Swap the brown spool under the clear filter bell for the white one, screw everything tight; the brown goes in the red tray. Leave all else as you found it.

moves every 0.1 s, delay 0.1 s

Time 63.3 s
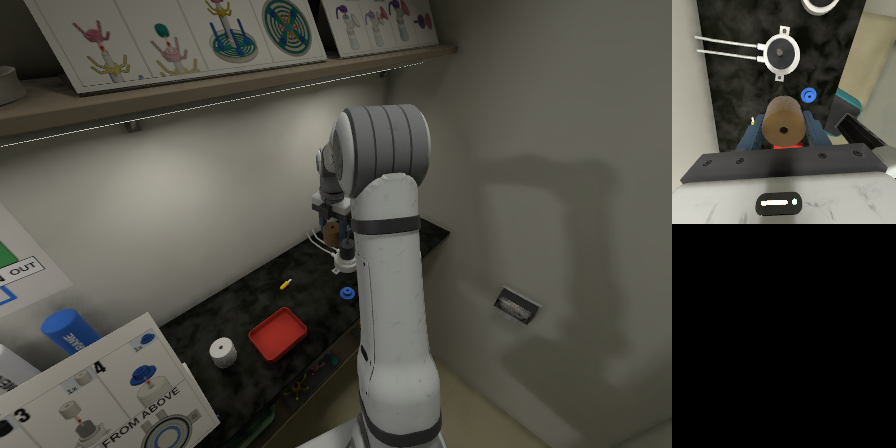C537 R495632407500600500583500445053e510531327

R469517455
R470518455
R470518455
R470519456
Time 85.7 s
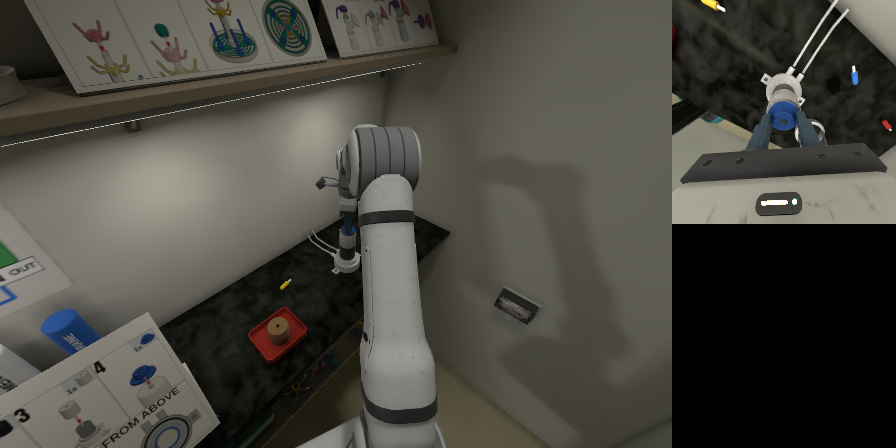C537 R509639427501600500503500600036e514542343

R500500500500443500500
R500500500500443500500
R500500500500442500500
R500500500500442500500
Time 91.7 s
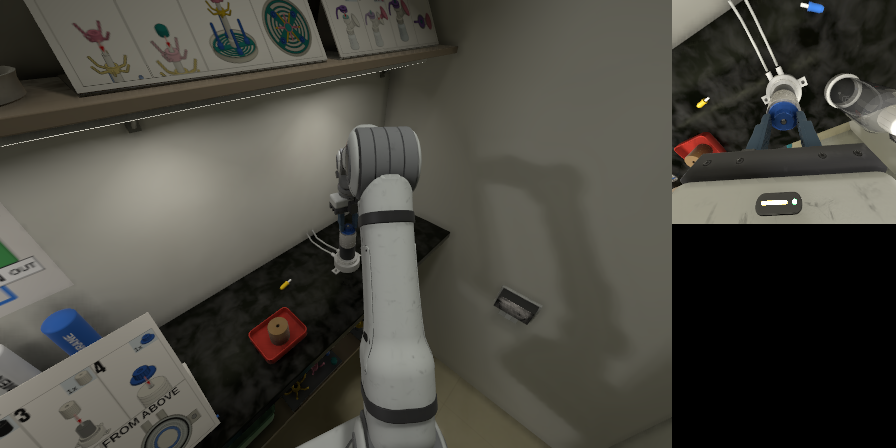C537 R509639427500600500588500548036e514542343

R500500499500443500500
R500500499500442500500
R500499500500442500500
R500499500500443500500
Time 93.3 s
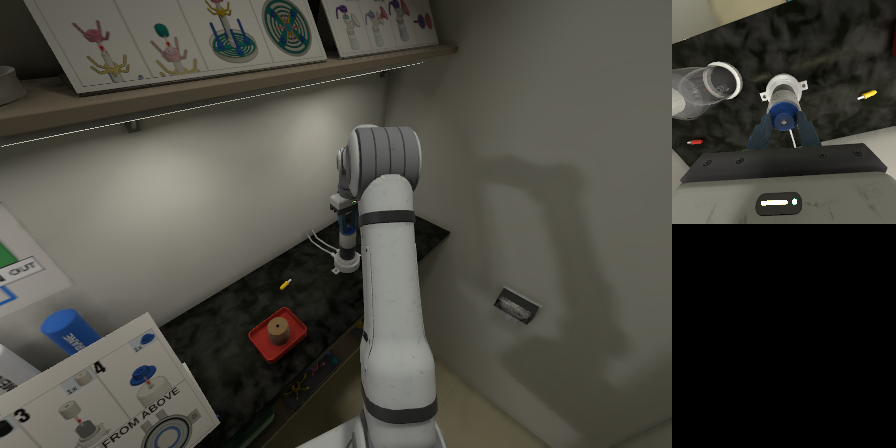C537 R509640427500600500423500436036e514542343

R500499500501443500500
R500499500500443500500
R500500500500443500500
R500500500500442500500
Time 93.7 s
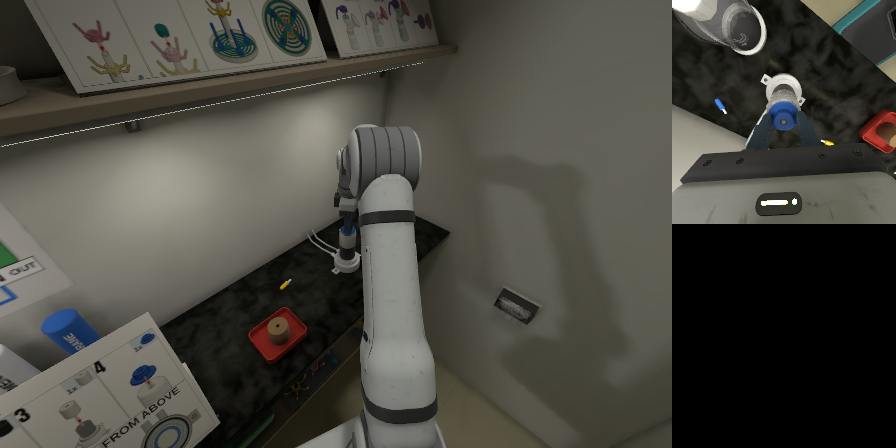C537 R509639427500600500495500400036e514542343

R501500500501442500500
R500499500501443500500
R500500500500443500500
R500500499500443500500
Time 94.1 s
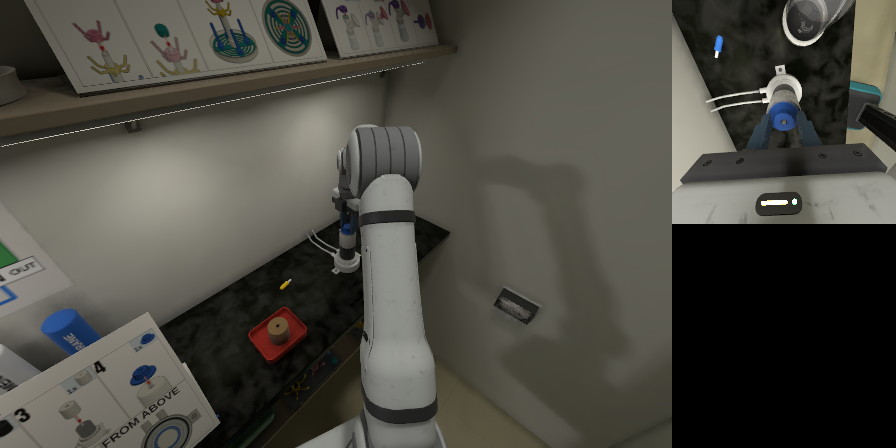C537 R509639427500600500571500430036e514542343

R500500500500447500500
R500499500501466500500
hold
R500500500500498500500
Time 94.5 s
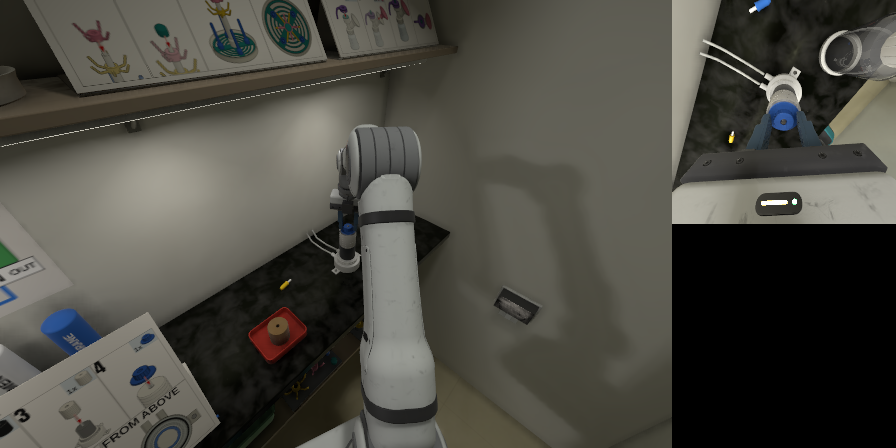C537 R509639427500600500599500483036e514542343

R500500499500500500479
R500500500500500500500
hold
hold
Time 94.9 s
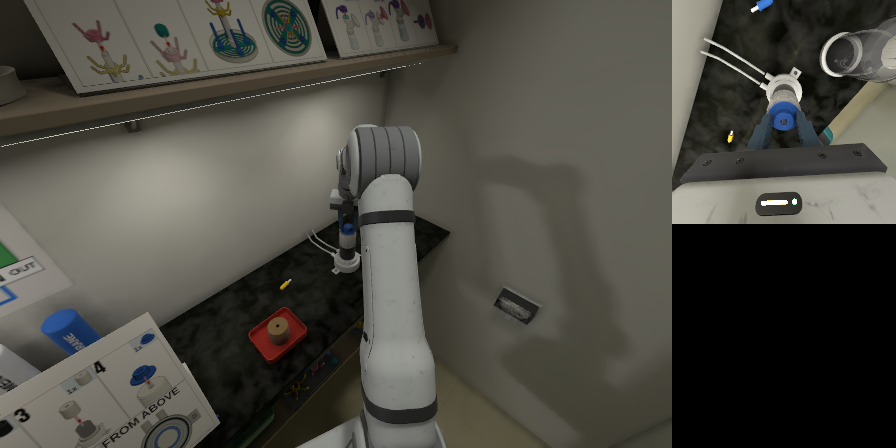C537 R509639427500600500599500484027e514542343

hold
hold
hold
hold
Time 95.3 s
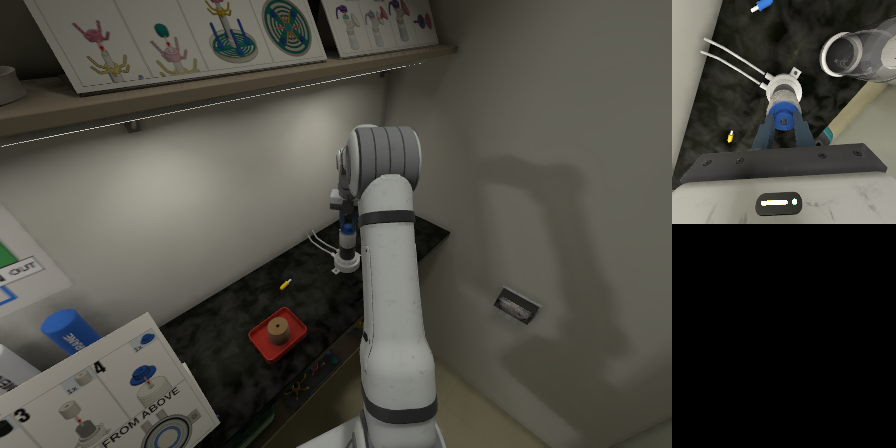C537 R509639427500600500599500484026e514542343

R500500500500523500500
R500500500500546500500
R500500500500557500500
R500500500500557500500
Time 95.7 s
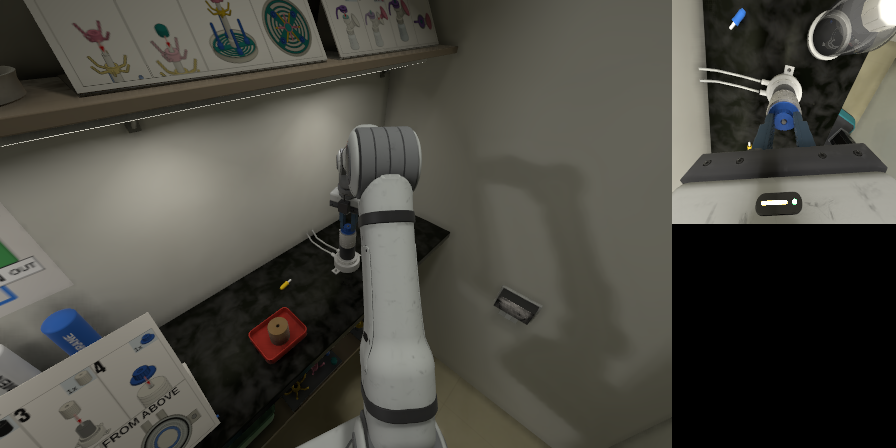C537 R509639427500600500583500445026e514542343

R500500500500557500500
R500500500500557500500
R500500500500557500500
R500500500500557501500
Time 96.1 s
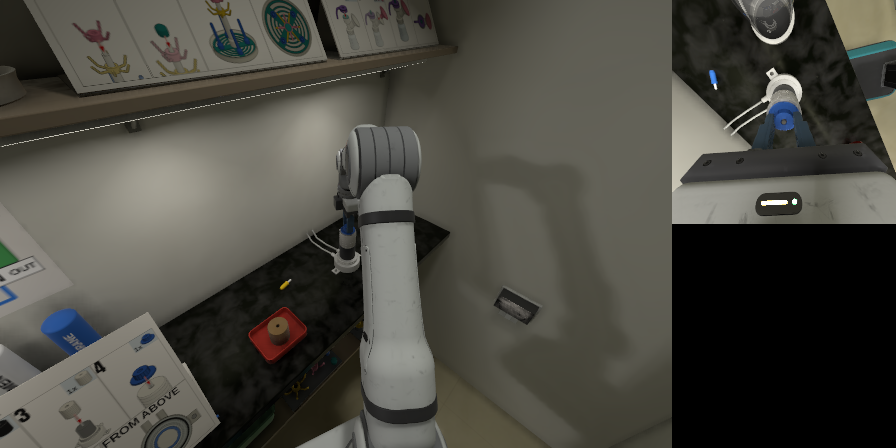C537 R509639427501600500515500401026e514542343

R500500500500558501500
R500500500500558500500
R500500500499557500500
R500500500499557501500
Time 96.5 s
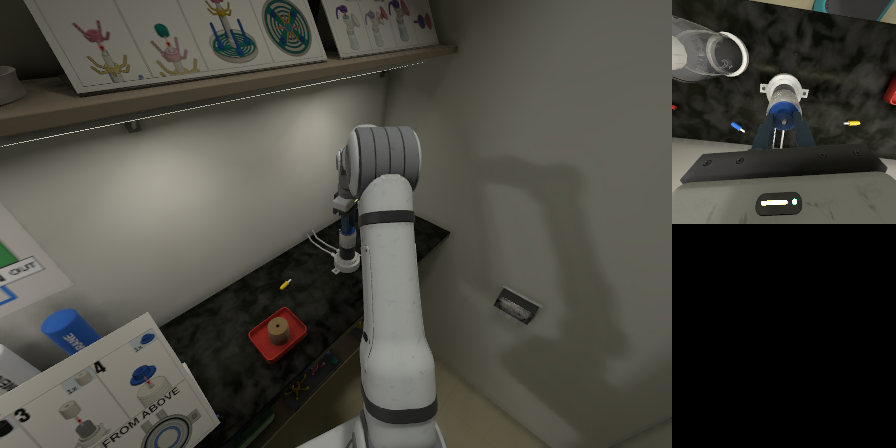C537 R509640427501600500437501423026e514542343

R500500500500557500500
R500500500500557500500
R500500500500558501500
R500500500500558501500
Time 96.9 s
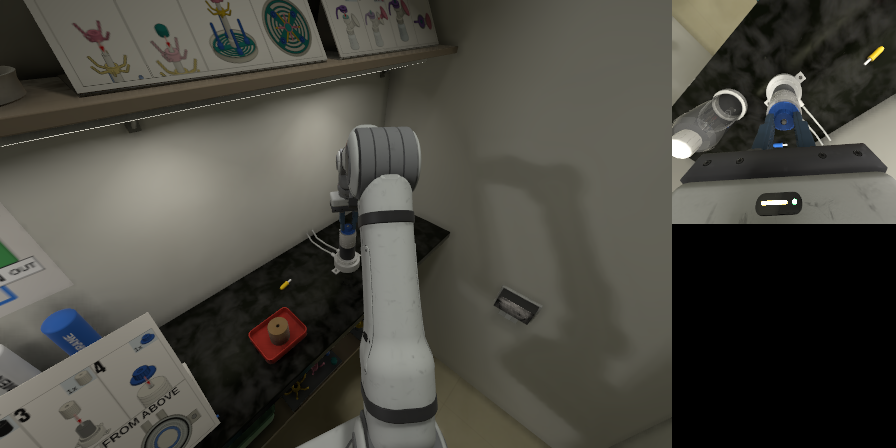C537 R509640427501600500400501495026e514542343

R500500500500557500500
R500500500500557500500
R500500500500557500500
R500500500500557500500
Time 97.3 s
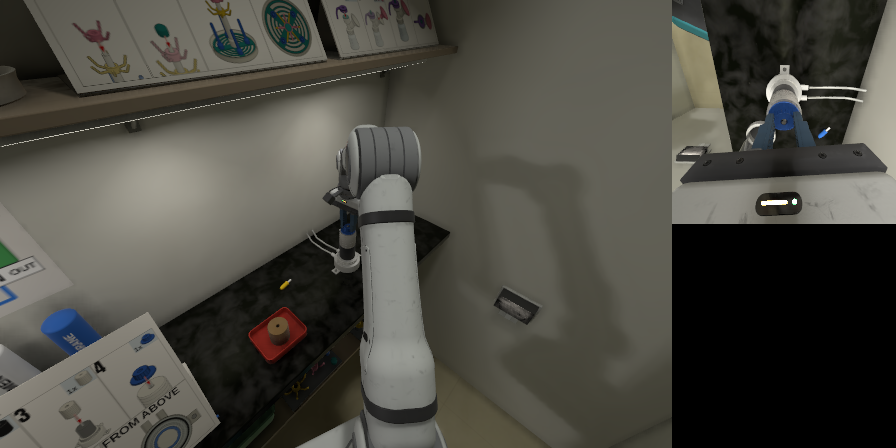C537 R509640427500600500429500571026e514542343

R500500500500557500500
R500500500500558500500
R500500500500558500500
R500500500500557500500
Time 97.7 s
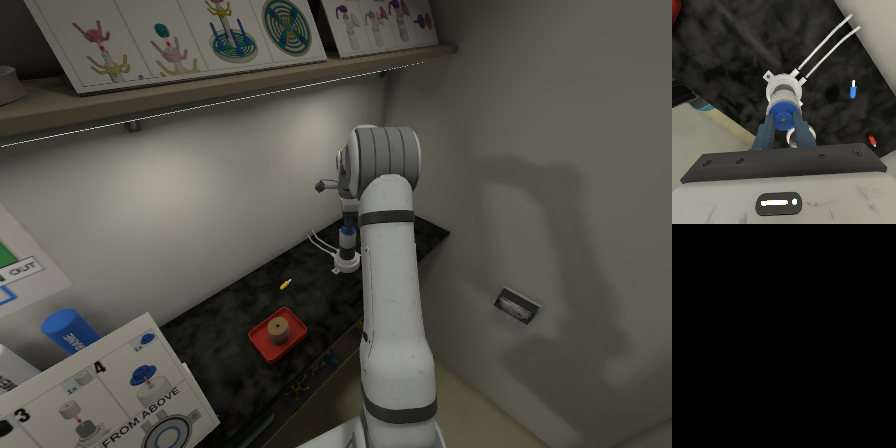C537 R509640427500600500516500599026e514542343

R500500500500557500500
R500500500500557500500
R500500500500557500500
R500500500500554500510
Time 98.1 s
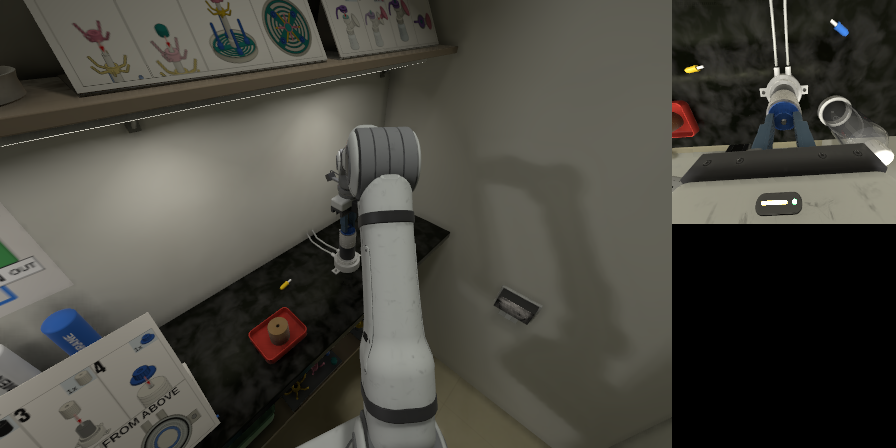C537 R509640427500600500577500564026e514542343

R500500500500535500500
R500500500500509500500
R500500500500479500500
R501500499500456500500
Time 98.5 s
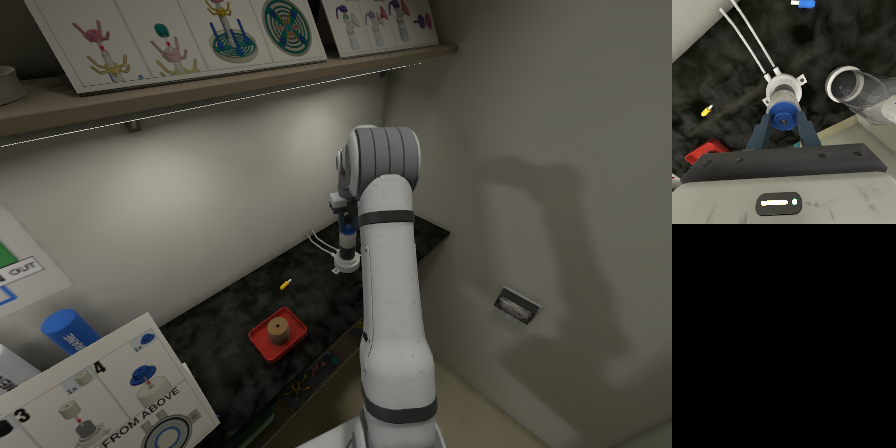C537 R509640427501600500594500533036e514542343

R501500499500445500500
R500499500500443500500
R500499500500443500500
R500500500500442500500
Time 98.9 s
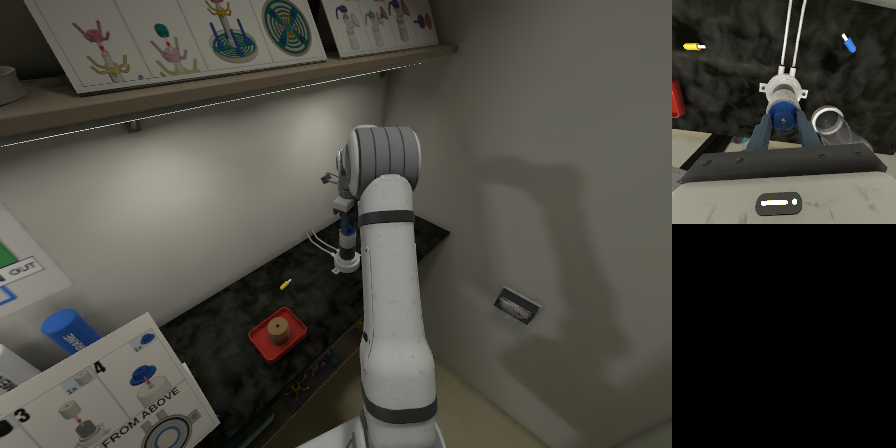C537 R509640427501600500544500590036e514542343

R500500500500442500500
R500500500500443500500
R500500500500443500500
R500500499500443500500
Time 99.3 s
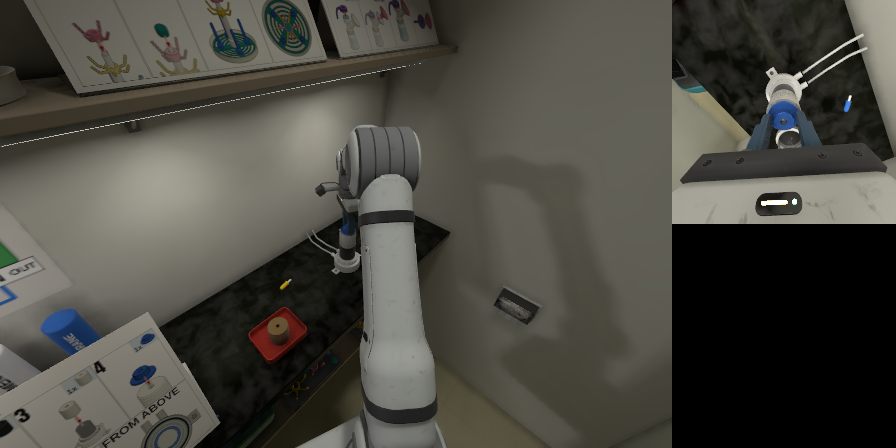C537 R509640427500600500463500593036e514542343

R500500499500443500500
R500499500500443500500
R500499500500443500500
R500500500500443500500
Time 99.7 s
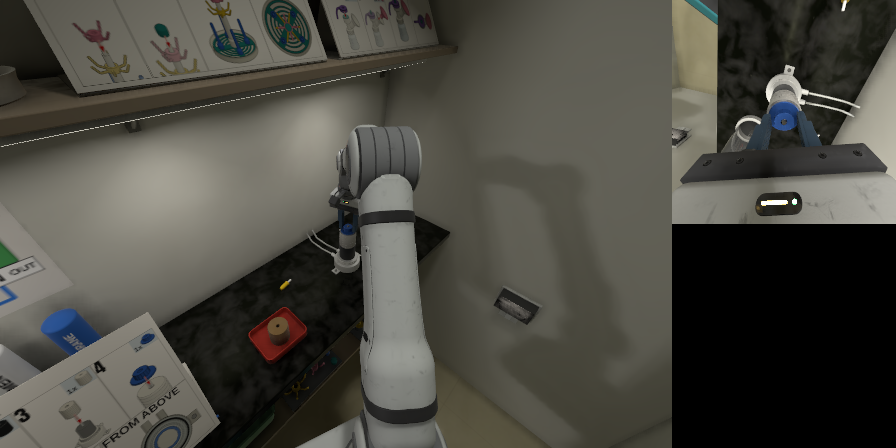C537 R509640427500600500406500535036e514542343

R500500500500442500500
R500500500500442500500
R501500500500443500500
R501500500500443499500
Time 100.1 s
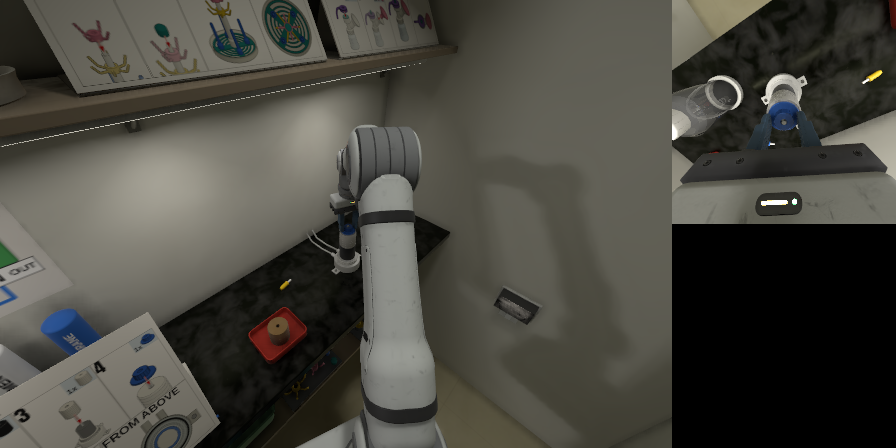C537 R509640427500600500412500453036e514542343

R500500500500443499500
R499500500500443500500
R500499500500443501500
R501499500501443500500
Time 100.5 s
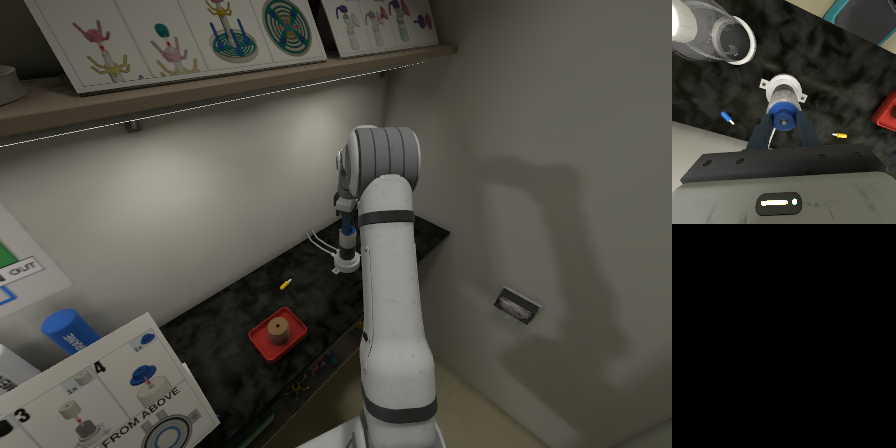C537 R509640427500600500475500403036e514542343

R500500500501443500500
R499500499500442500500
R500500499500442500500
R500499500500443500500
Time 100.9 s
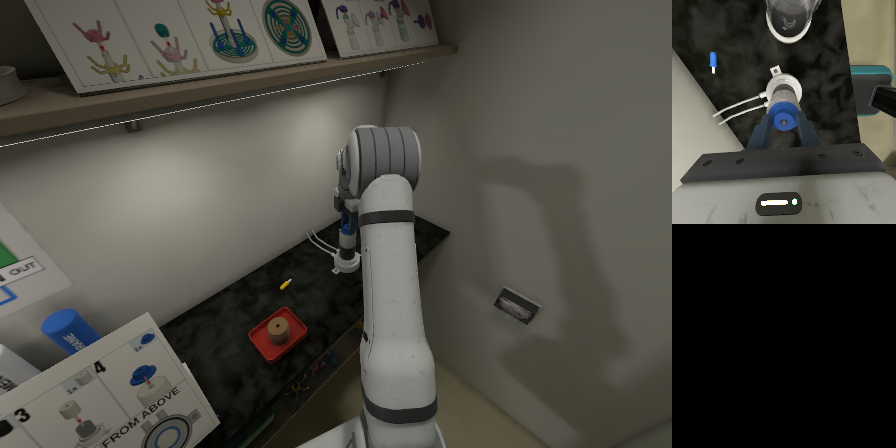C537 R509640427500600500555500417036e514542343

R500499500500443500500
R500500500500447500500
R500500500501466500500
R500500500501487500500
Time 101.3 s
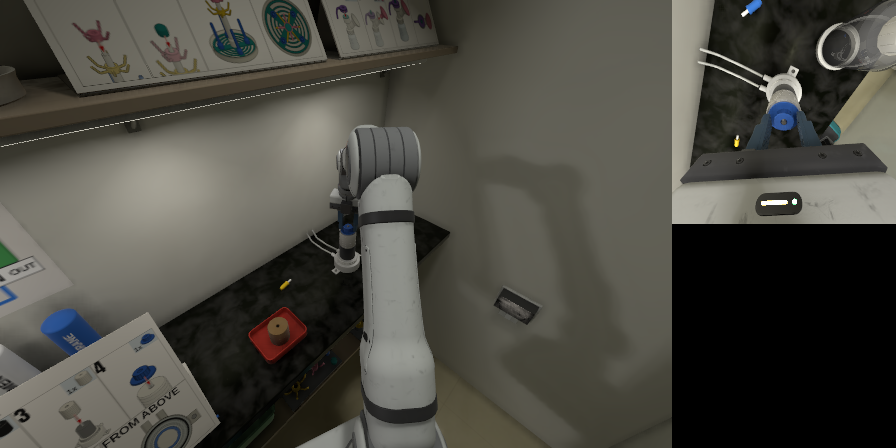C537 R509640427500600500598500479036e514542343

hold
R500500500500500500479
hold
hold
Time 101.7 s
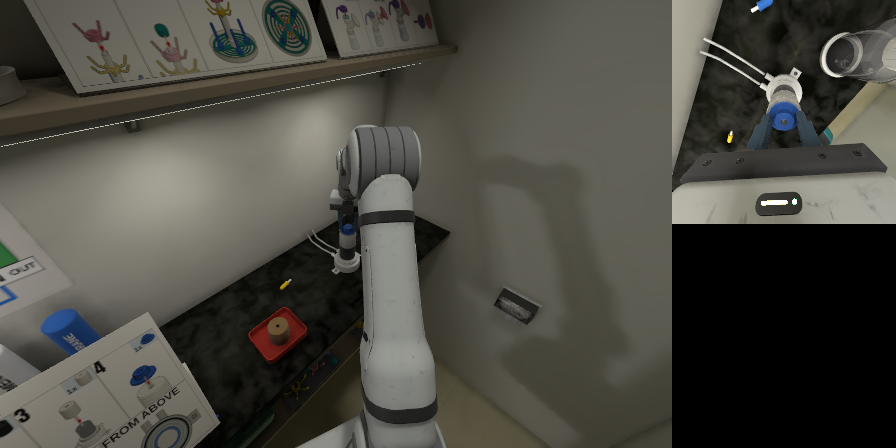C537 R509640427500600500599500484036e514542343

hold
hold
hold
hold
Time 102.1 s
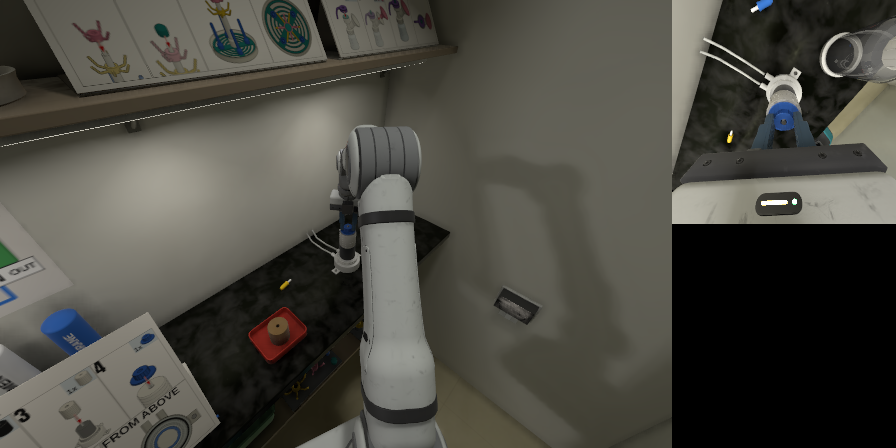C537 R509640427500600500599500484026e514542343

hold
R500500499499523500500
R500500499499546500500
R500500499500557500500
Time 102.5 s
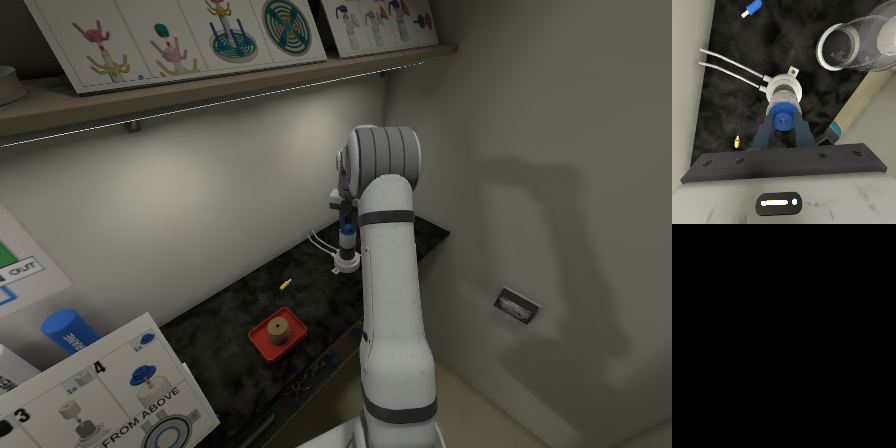C537 R509640427500600500593500463026e514542343

R500500499500557500500
R500500500500557500500
R500500500500557501500
R500500500500558501500
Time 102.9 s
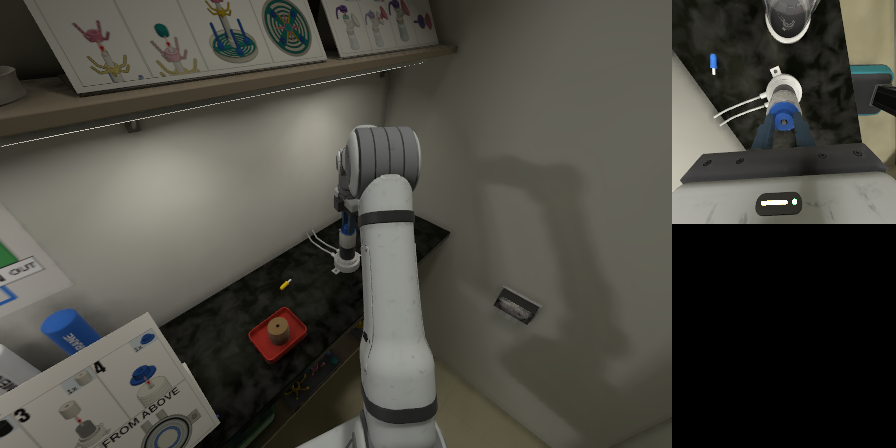C537 R509640427500600500525500403026e514542343

R500500500500558500500
R500500500500557500500
R500500500500557500500
R500500500500557500500
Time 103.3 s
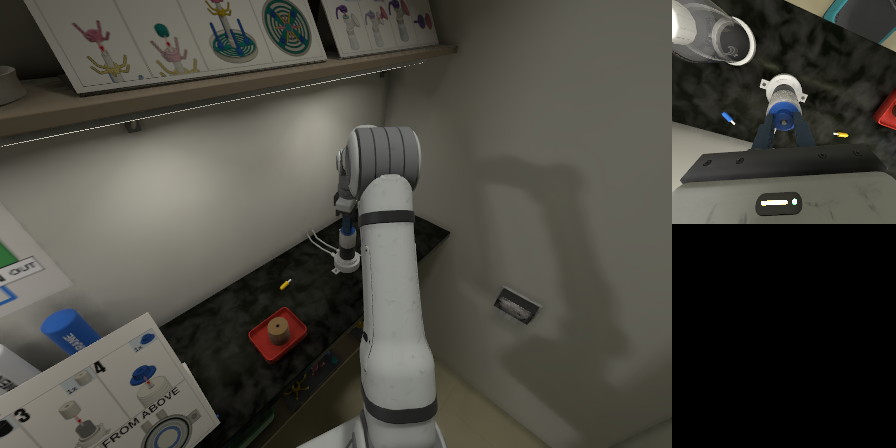C537 R509640427500600500454500411026e514542343

R500500500500557500500
R500500500500557500500
R500500500500558501500
R500500500500558501500
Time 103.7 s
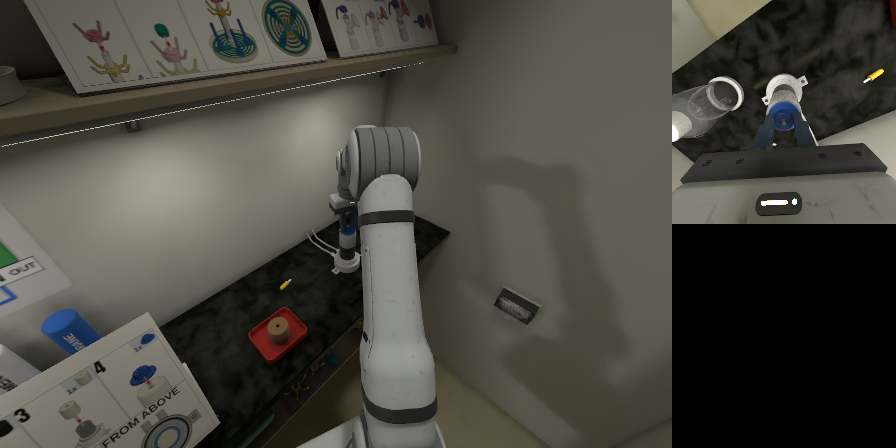C537 R509640427501600500403501474026e514542343

R500500500500557500500
R500500500500557500500
R500500500500557501500
R501500500500557501500
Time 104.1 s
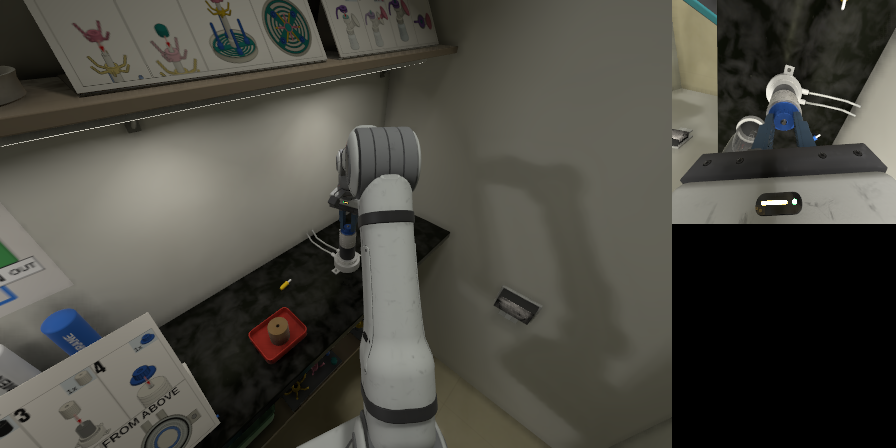C537 R509640427501600500416500554026e514542343

R501500500500557500500
R501500500500558500500
R501500500500558500500
R501500500500557500500
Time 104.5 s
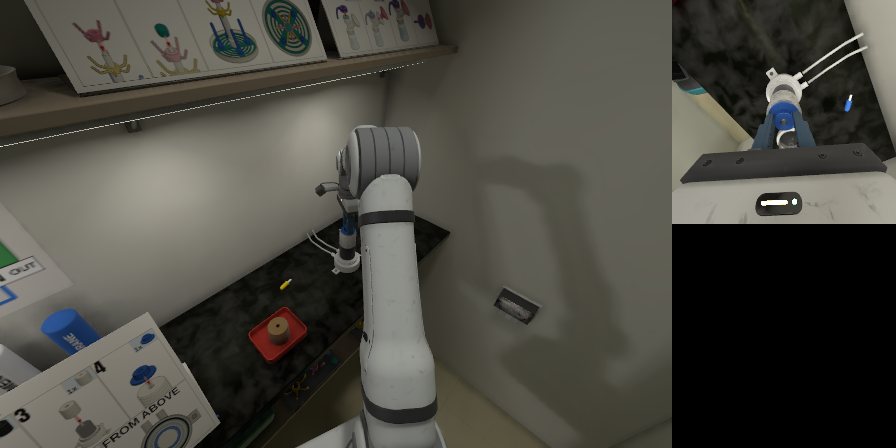C537 R509640427500600500484500599026e514542343

R501500500500557500500
R501500500500557500500
R501500500500557500500
R501500500500557500500
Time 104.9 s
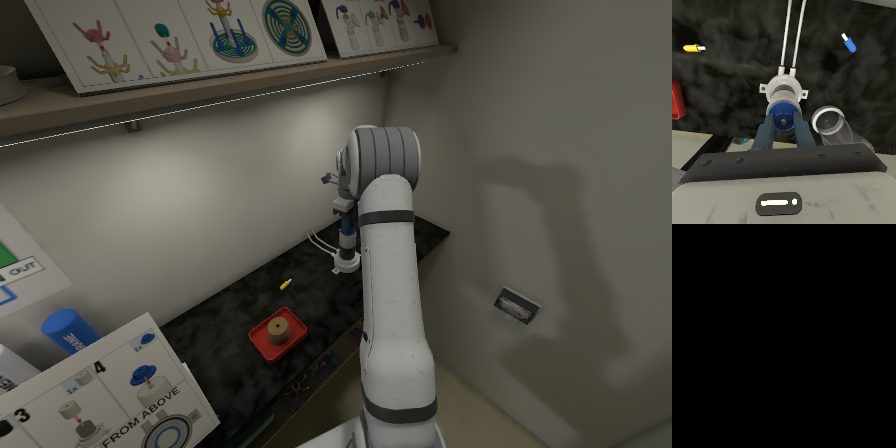C537 R509640427500600500562500578026e514542343

R501500500500554500510
R501500499500535500500
R500500499500510500500
R499500500500479500500
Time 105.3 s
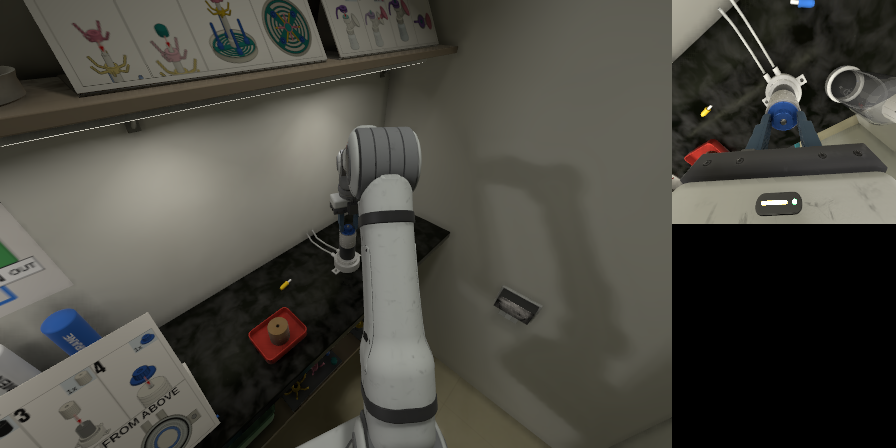C537 R510640427500600500596500528036e514542343

R500500500500456500500
R500500500500445500500
R500499500500443500500
R500499500500443500500
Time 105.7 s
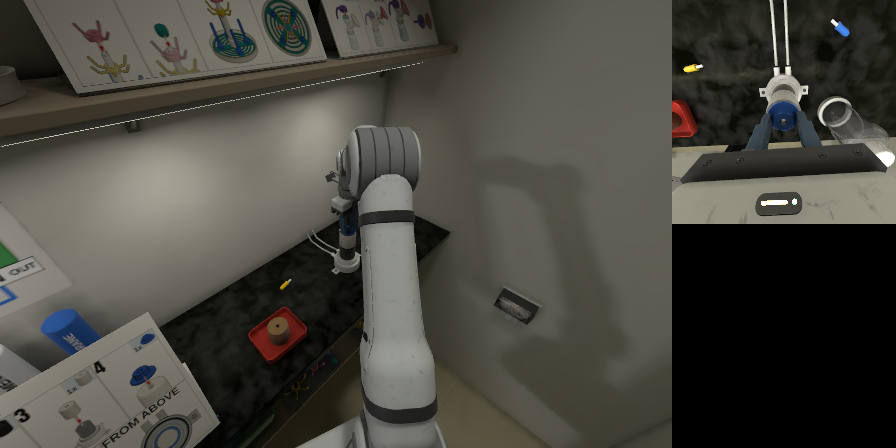C537 R509640427500600500562500579036e514542343

R500500500500443500500
R500500500500443500500
R500500499500443500500
R500500499500443500500
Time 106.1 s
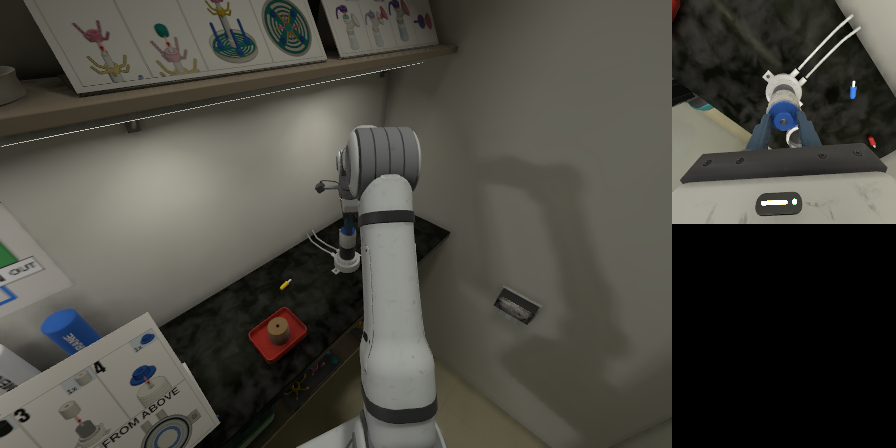C537 R509640427500600500483500599036e514542343

R500499500500443500500
R500499500500443500500
R500500500500443500500
R500500500500443500500
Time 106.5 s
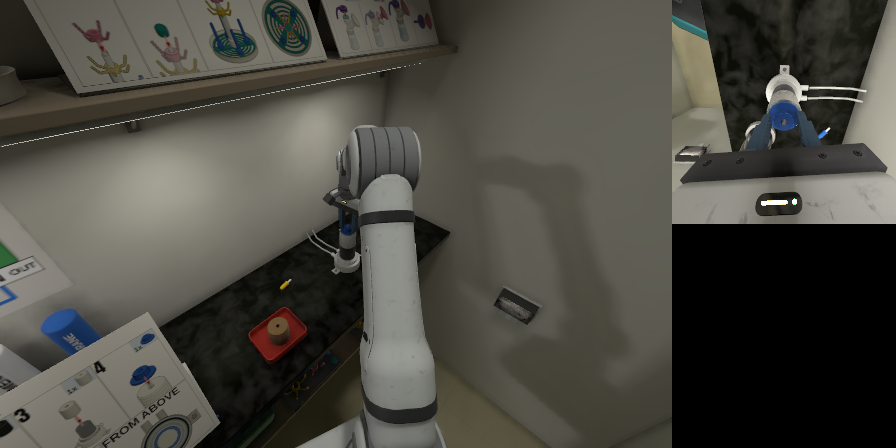C537 R509640427500600500416500554036e514542343

R500500500500443500500
R500500500500443500500
R501500500500443500500
R501500500500444500500
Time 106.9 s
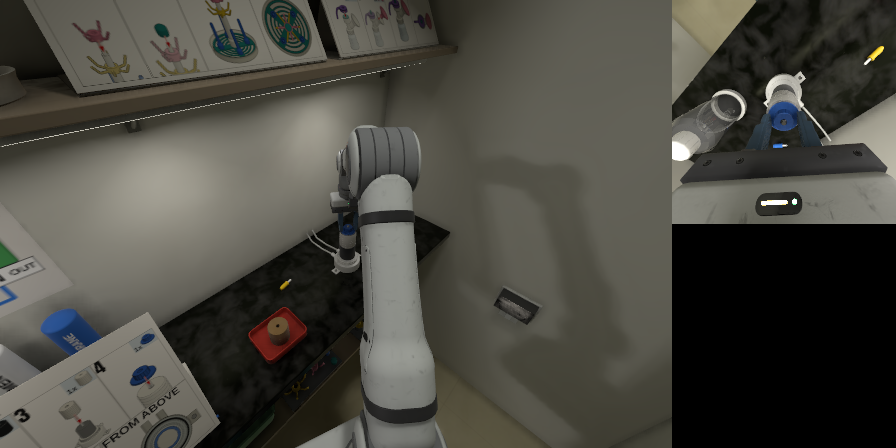C537 R509640427500600500403500474036e514542343

R500499500500444500500
R500499500501443500500
R500500500501443500500
R500500499500443500500
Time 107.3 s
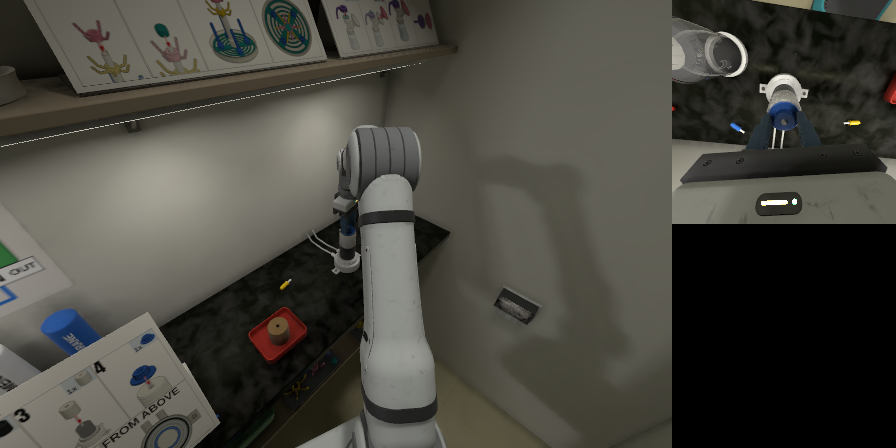C537 R509640427500600500453500412036e514542343

R500500499500447500500
R500500500500466500500
R500499500500487500500
hold
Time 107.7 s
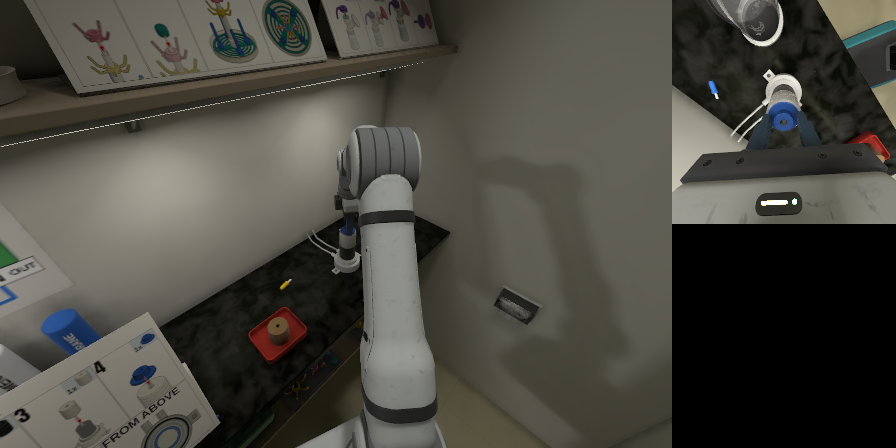C537 R509640427500600500512500401036e514542343

R500500500501500500479
hold
hold
hold
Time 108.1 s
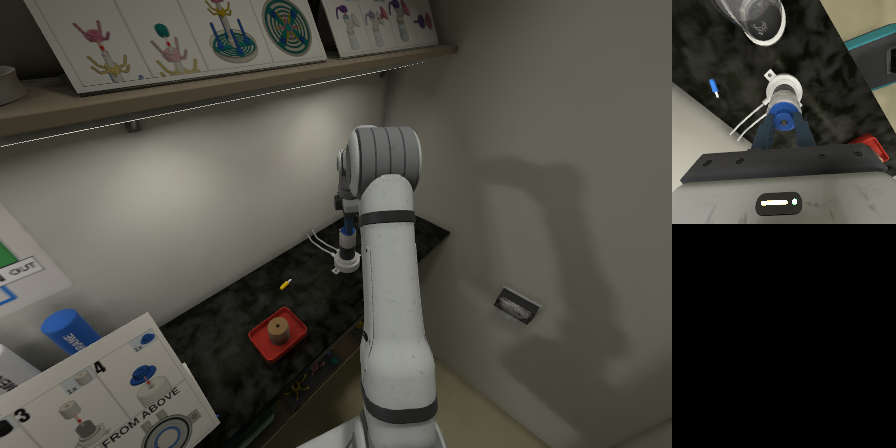C537 R509640427500600500513500401027e514542343

hold
hold
R500500500499522500500
R500500500499544500500
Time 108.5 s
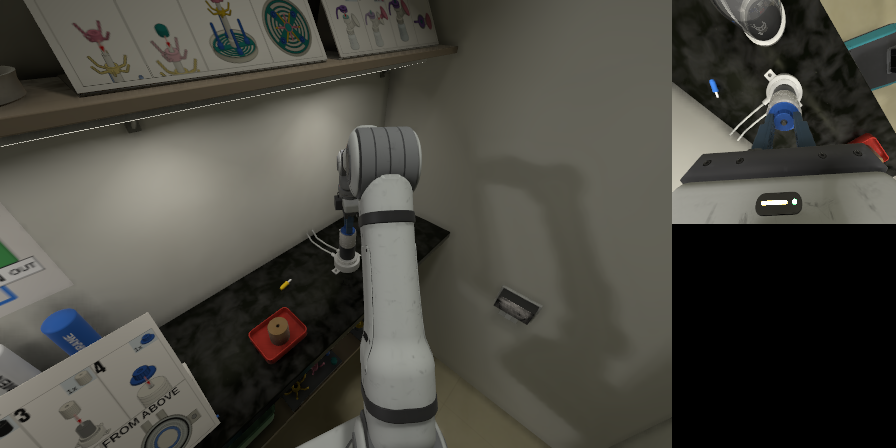C537 R509640427500600500510500401026e514542343

R500500500500553500500
R500500500500553500500
R500500500500553500500
R500500500500553500500
